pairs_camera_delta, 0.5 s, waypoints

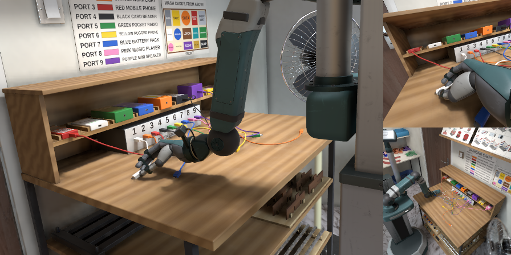R -127 108 887, -78 63 1, -28 -36 89, 16, tips 15 31 124, 23 62 125, 6 62 125. Base. Camera 1117, -8 -96 -25

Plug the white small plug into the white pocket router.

position x=-11 y=-1 z=+9 rotation rx=-4.3 ry=+2.2 rz=-4.5 grip=+1 thumb thumb_x=+0 thumb_y=+0 thumb_z=+0 index index_x=+0 index_y=+0 index_z=+0 middle middle_x=+0 middle_y=+0 middle_z=+0 | base forward=+0 left=+0 turn_left=+0.0
